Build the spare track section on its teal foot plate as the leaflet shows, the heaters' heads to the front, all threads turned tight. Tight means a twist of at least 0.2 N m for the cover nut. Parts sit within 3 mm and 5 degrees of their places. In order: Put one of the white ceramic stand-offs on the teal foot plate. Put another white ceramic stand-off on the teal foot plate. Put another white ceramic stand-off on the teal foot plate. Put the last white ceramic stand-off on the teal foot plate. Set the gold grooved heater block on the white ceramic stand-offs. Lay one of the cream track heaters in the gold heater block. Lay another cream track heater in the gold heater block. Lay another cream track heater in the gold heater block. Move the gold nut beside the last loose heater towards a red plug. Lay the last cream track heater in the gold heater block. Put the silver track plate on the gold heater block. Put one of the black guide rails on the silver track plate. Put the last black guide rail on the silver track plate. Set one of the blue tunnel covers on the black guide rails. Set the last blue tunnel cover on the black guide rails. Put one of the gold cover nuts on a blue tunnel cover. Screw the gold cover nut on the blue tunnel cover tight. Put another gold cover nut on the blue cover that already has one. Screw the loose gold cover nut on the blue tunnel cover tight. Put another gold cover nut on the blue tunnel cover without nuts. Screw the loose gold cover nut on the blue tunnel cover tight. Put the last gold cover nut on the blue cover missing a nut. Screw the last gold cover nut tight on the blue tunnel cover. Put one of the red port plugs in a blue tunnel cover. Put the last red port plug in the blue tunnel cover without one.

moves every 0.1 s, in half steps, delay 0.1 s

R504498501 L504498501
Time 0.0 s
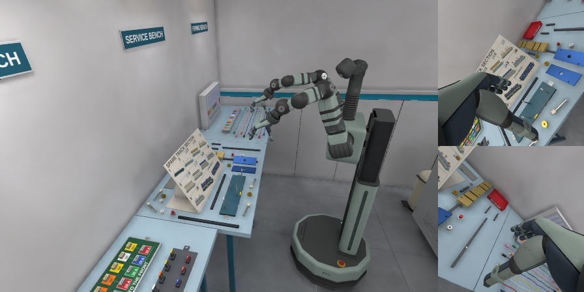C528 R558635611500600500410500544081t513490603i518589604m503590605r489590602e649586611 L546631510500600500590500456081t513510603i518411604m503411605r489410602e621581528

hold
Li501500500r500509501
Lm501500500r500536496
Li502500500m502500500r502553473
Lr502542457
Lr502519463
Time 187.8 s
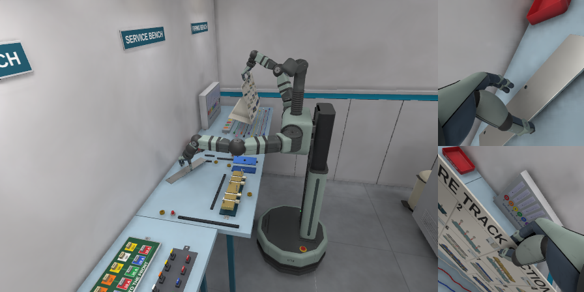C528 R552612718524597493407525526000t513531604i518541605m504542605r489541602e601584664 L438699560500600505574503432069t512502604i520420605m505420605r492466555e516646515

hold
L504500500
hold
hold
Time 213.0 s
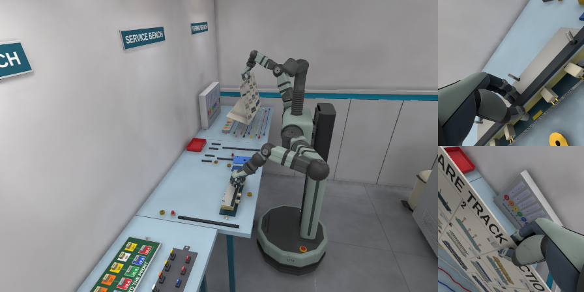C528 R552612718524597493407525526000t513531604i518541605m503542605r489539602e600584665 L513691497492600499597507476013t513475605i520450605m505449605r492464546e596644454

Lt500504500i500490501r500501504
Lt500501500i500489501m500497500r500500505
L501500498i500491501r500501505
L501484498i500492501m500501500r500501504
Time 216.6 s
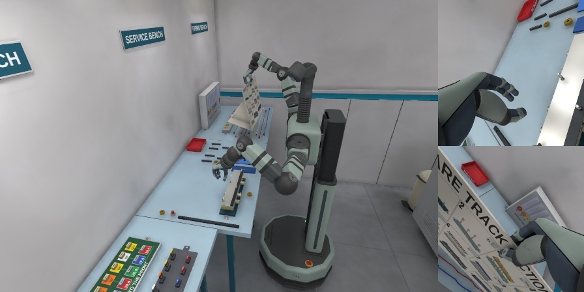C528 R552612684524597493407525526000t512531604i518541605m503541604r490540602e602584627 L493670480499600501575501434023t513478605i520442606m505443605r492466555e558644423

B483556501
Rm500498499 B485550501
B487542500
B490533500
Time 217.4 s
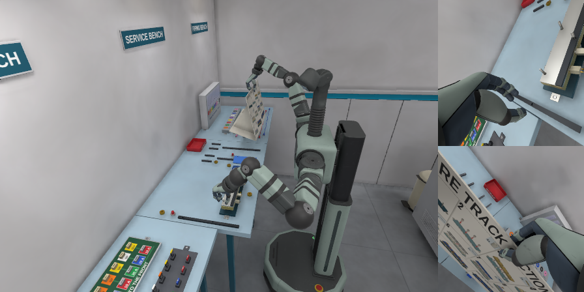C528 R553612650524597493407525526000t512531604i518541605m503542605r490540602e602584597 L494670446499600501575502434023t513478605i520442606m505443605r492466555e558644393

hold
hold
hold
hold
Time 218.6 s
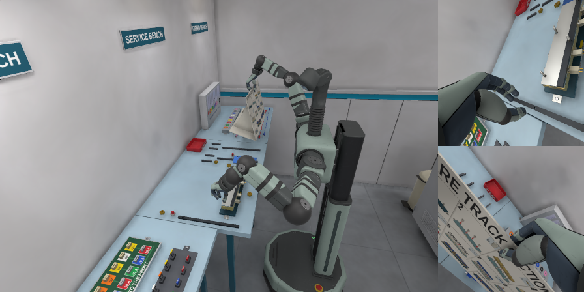C528 R553612650524597493407525526000t512531604i518541605m503542605r490540602e602584597 L491671447499600501560501420020t513477605i520444606m505444605r492466555e554640396

L462562509500564500500e447474540
L462560509499564502500e437466553
L465560508499564502500e426464573
L467562509499564502500e418466593
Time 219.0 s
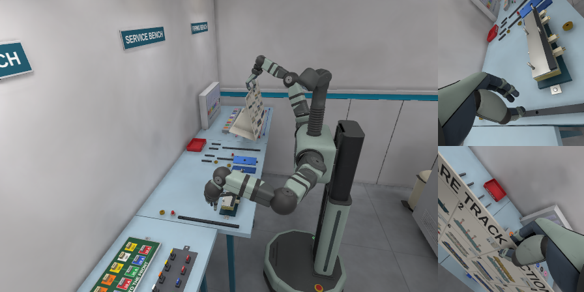C528 R553612650524597493407525526000t512531604i518541605m504542605r490540602e602584597 L482682449500600501521501402018t513476605i520445606m505445605r492466555e545636403

L465562508499560502500e420466611
L473556505499546504500
L485546499499528504500
L497530497500512500500
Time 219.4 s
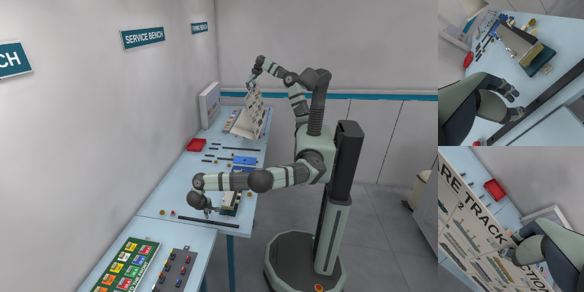C528 R553612651524597493407525526000t512531604i518541605m504542605r490540602e603584597 L474696451499600500478500402018t513476605i520445606m505446605r492466555e529629423

L503510497500504500500
hold
hold
hold
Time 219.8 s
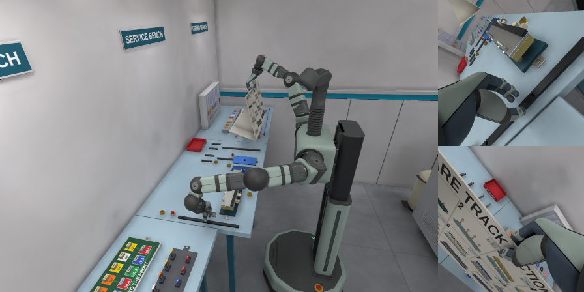C528 R553612650524597493407525526000t512531604i518541605m504542605r490540602e603584597 L474700451498600500472500404018t513476605i520445606m505446605r492466555e527631426

hold
L502512501e500502500
L502524501e500508496
L503528499500498500500e500512496
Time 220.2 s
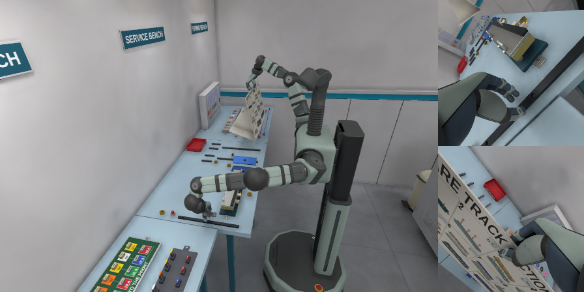C528 R553612651524597493407525526000t512531604i518541605m504542605r490540602e603584597 L474702451499600500473499404018t513476605i520445606m505446605r492466555e527631426

L503528499e499514497
L503518499e499508502
hold
hold
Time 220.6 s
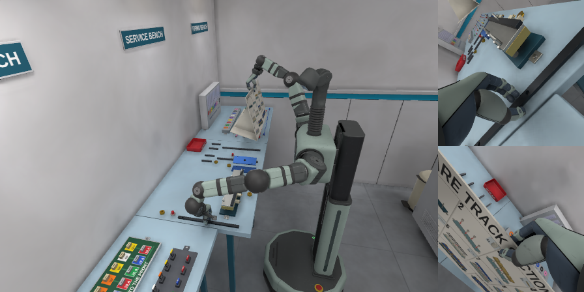C528 R554612651524597493407525526000t512531604i518541605m504542605r490540602e602584597 L474705451498600500473500404018t512477605i519446605m505446605r492466555e528632425

Li501499500
L503512497t500497500i501502500m500501500
Lt500494500i500505500m500505500
hold
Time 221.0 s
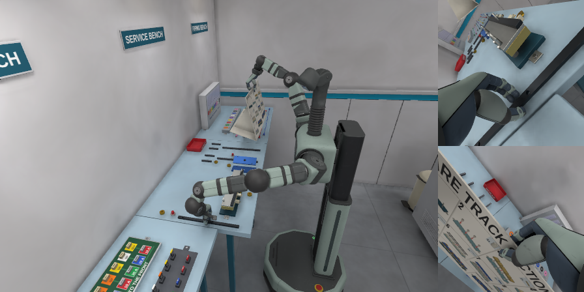C528 R553612651524597493407525526000t512531604i518541605m504542605r490540602e602584597 L474705451498600500473499404018t513477605i520446605m505446605r492466555e528632425

Lt500492499i500506500m500505500
L503512497501500498500t500491499i500502500m500505500
Lt500493499i500500499m500505500
Lt500492498i499504499m500502499
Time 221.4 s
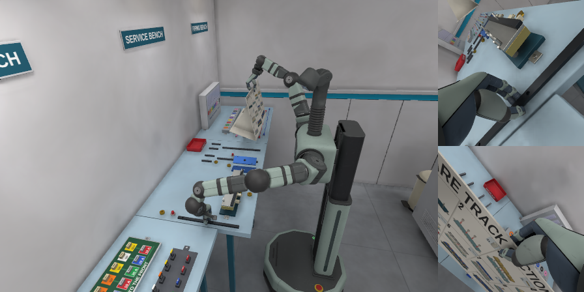C528 R553612651524597493407525526000t512531604i518541605m504542605r490540602e602584597 L474705451498600499474499404011t512475605i520451606m505451606r492466555e528632425

Lt501485495i499508498m500505497r500500498
Lt502477491i498510496m500508495
Lt502476491i498510496r500500498
Rt503526487m500497498r501496498 L503512499i498510496m499509496r500500498
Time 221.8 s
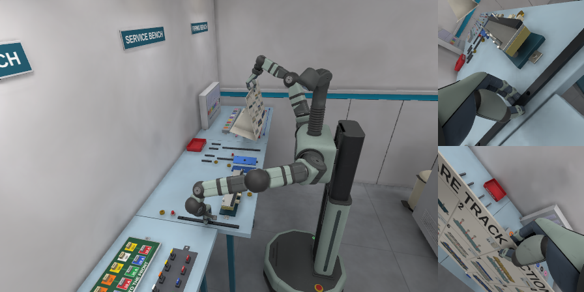C528 R553612651524597493407525526000t512531604i518541605m504542605r490540602e602584597 L474705451498600499474499404009t512474605i520453605m506452605r492466554e528632425

Lr500500498
Lr500500498
hold
L503510499r500500498
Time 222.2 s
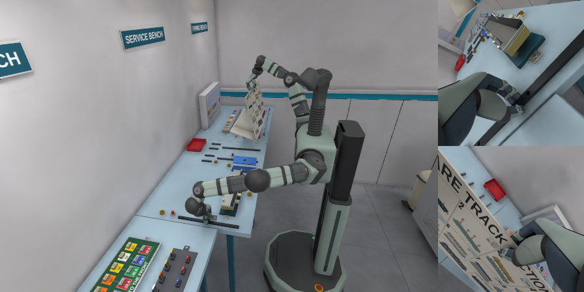C528 R553612651524597493407525526000t513531604i518541605m504542605r490540602e602584597 L474705451498600499474499404009t513474605i520453605m505452605r492466551e528632425

L503502499
L503494499
L503482499m499509495r500499498
L504472500
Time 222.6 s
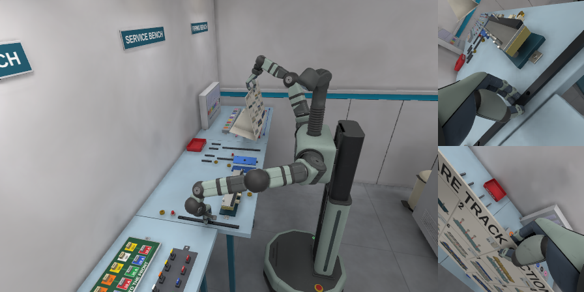C528 R553612651524597493407525526000t513531604i518541605m504542605r490540602e602584597 L474705451499600499474499404009t512473605i521452605m505452605r492466549e528632425

L506476500
hold
Lt503478492i497511496r500499499
L500498500
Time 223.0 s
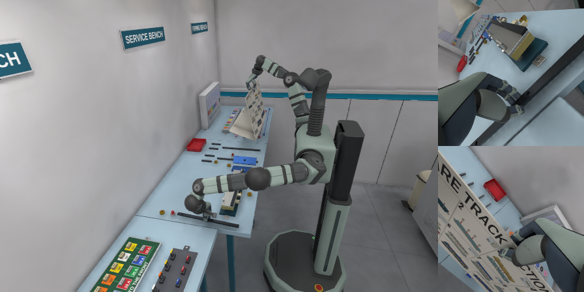C528 R553612651524597493407525526000t513531604i518541605m504542605r490540602e603584597 L474701451499600500474499404009t512473605i521452605m505452605r492465548e529630425

hold
hold
L504496500
hold
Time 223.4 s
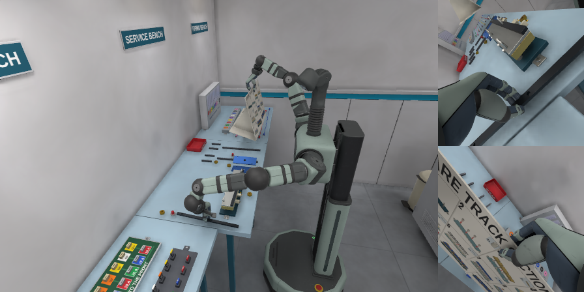C528 R553612651524597493407525526000t513531604i518541605m504542605r490540602e602584597 L474701451499600500473499404009t512473605i520452606m505452605r492464547e528630425

L504486500
L502466501
L503446503500498500500
L506432507500494500500
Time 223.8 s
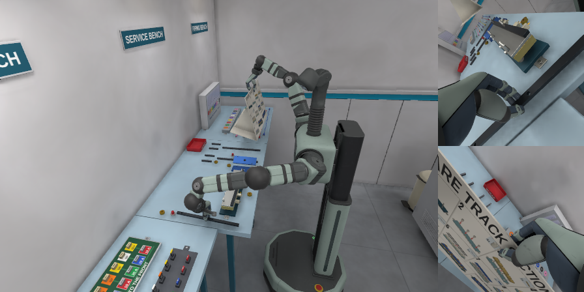C528 R553612650524597493407525526000t513531604i518541605m504542605r490540602e603584597 L474698451499600500474499404009t512473605i520452606m505452605r492464547e529628425

Rm500498499 L511434517501484498500
L517444528500468496500
L523456534500460496500
L523462536500458496500
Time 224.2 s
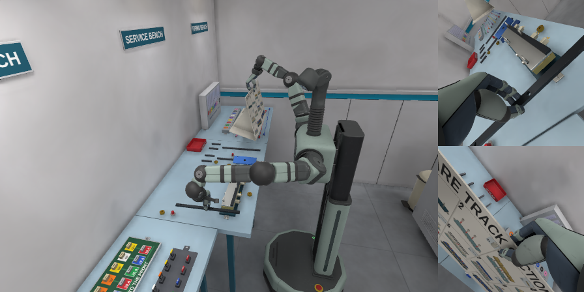C528 R553612651524597493407525526000t513531604i518541605m504542605r490540602e603584597 L476684456501600500491500400009t512473605i520452606m505452605r492464547e536623418

L522466538501458496500
L522468538503456497500
L524470539503456497500
L525474541501456496500
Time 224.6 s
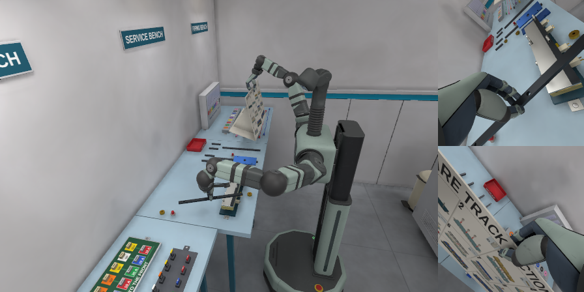C528 R553612650524597493407525526000t513531604i518541605m503542605r490540602e602584597 L481677464504600502523501403009t512473605i520452606m505452605r492464547e543626408

L527480542501456496500
L529484543503458499500
L530488545503458499500
L531492548503456499500
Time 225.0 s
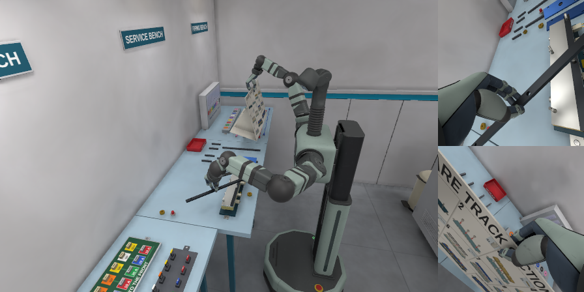C528 R553612651524597493407525526000t513531604i518541605m503542605r490540602e602584597 L486674472504600504550501413009t512473605i520452606m505452605r492464547e546627405

L533496549503456499500
L534500551503456499500
L536504552501456498500
L538508553500456500500
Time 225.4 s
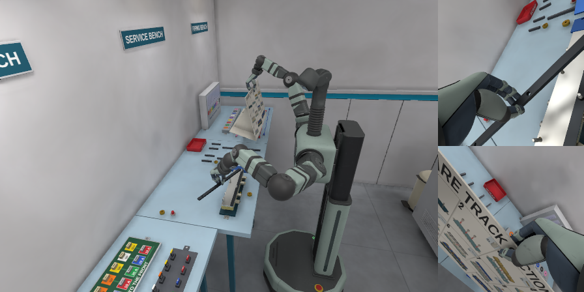C528 R553612650524597493407525526000t513531604i518541605m503542605r490540602e602584597 L493673485504600507578502437009t512473605i520452606m505452605r492464547e544623409

L537510555502456501500
L537512555502456501500
L533518544502464501500
L522530527500476500500
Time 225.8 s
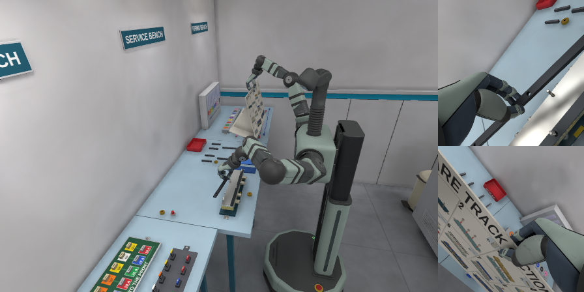C528 R553612651524597493407525526000t513531604i518541605m503542605r490540602e602584597 L501677497501600508594502465009t512473605i520452606m505452605r492464547e537613423

L511528511501488498500
L504512501
hold
L503498497
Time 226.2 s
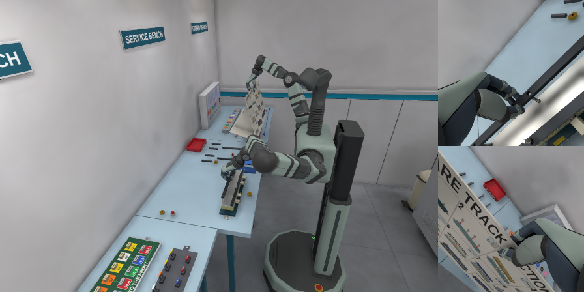C528 R553612651524597493407525526000t513531604i518541605m503542605r490540602e602584597 L503681500501600509596502473009t512473605i520452606m505452605r492464547e535612427

hold
L503500497
L500506494502498501500
L500512494504498501500
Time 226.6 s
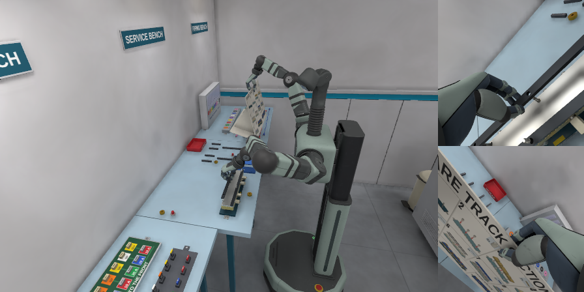C528 R553612651524597493407525526000t513531604i518541605m503542605r490540602e602584597 L503682500501600509596502473009t512473605i520452606m505452605r492464547e535612427

L501512496
L503506497
hold
L503498499
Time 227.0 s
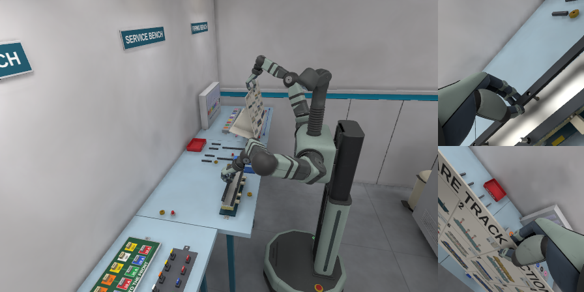C528 R553612651524597493407525526000t513531604i518541605m503542605r490540602e602584597 L503684499500599510596502474009t512473605i520452606m505452605r492464547e534614426

hold
hold
L501512498497500501500
L500526500495500502500
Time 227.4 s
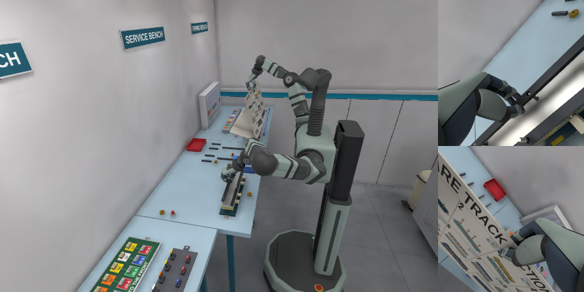C528 R553612651524597493407525526000t513531604i518541605m503542605r490540602e602584597 L503685499500600510596503474009t512473605i520452606m505452605r492464547e534614427

L500528500e484516515
L503522499e487518506
L503510497
L503502497
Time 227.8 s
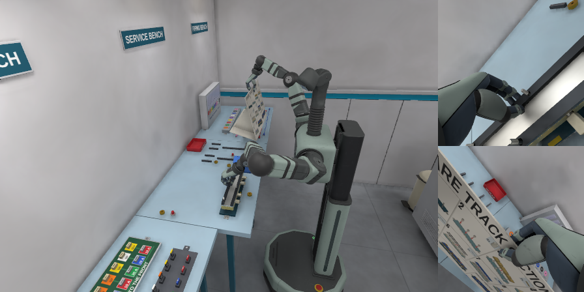C528 R553612651524597493407525526000t513531604i518541605m503542605r490540602e602584597 L502690499499600508596503474009t512473605i520452606m505452605r492464547e531617429

hold
hold
Lt501483494i499509496m500507497
Lt500494499i500503499m500502499
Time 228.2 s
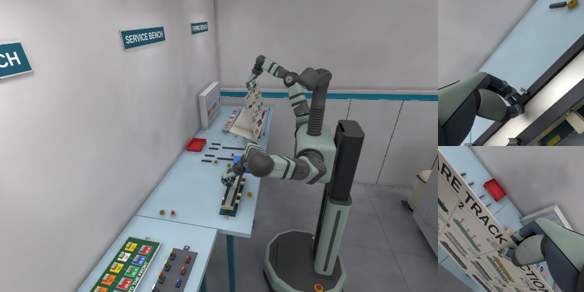C528 R553612651524597493407525526000t513531604i518541605m503542605r490540602e603584597 L503691499499600508596503474009t512473605i520452606m505452605r492464547e531617429

Lt500501500i500499500m500499500
hold
Rm500499499 Lt500501500i499499500
Lt500501500m500499500
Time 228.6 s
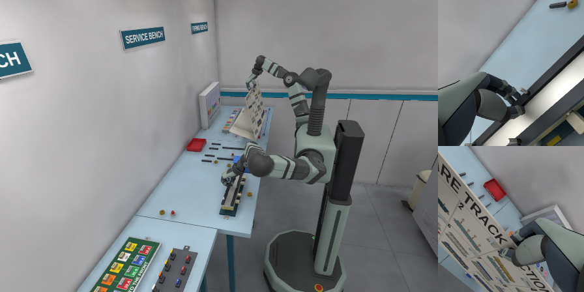C528 R553612651524597493407525526000t513531604i518541605m503542605r490540602e603584597 L502691499499600508596503474012t512475605i520450606m505450605r492464547e531617429

Lt500503500i499497500m500497500
Lt500507499i500493499m500493499r500501502
Lr500502505
Lt501505499m500496500r500502505
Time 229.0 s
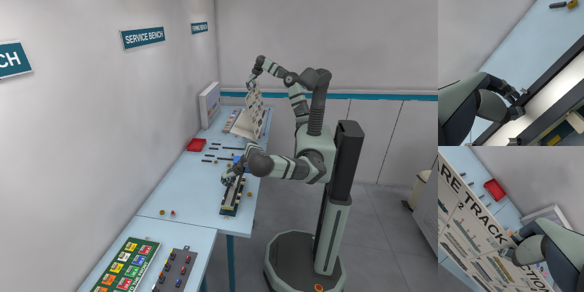C528 R553612651524597493407525526000t513531604i518541605m503542605r490540602e603584597 L503691499499600508596503474018t512477605i519447606m505447605r492464547e531617429

L501496498t501501500r500501505
L501480498t500498500r500500504
L503462499
L503454499t500498500
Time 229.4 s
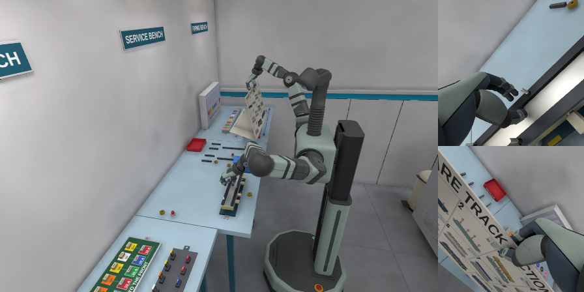C528 R553612651524597493407525526000t513531604i518541605m503542605r490540602e603584597 L502689499499600508596503473026t513481604i519443605m505443605r492466554e532616428

L503456499
L501472498
L501490498
hold
